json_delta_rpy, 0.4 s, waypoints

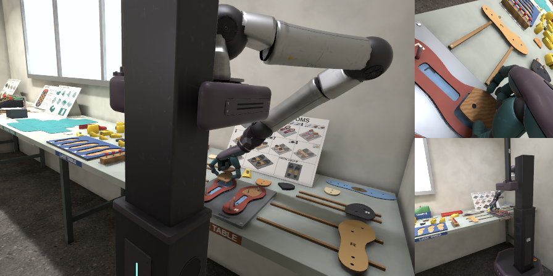R 313 116 38, -1 0 -100, -27 96 0, 32, tips 16 15 108, 16 78 108, 6 45 62, -10 43 56, -22 42 51. Base. Camera -387 -321 378, 78 59 -23, 62 -78 7

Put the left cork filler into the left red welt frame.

{"arm": {"position": {"x": 1.6, "y": -1.2, "z": -4.7}, "rotation": {"roll": -1.9, "pitch": 2.4, "yaw": 0.9}, "grip": 0.17, "thumb": {"thumb_x": 0.0, "thumb_y": 5.5, "thumb_z": -0.8}, "index": {"index_x": 0.3, "index_y": -4.4, "index_z": -1.2}, "middle": {"middle_x": 0.0, "middle_y": 0.0, "middle_z": 0.4}, "ring": {"ring_x": -0.2, "ring_y": 0.4, "ring_z": 0.7}, "little": {"little_x": 0.5, "little_y": 0.0, "little_z": 0.4}}, "base": {"forward": -0.1, "left": 0.0, "turn_left": 0.0}}
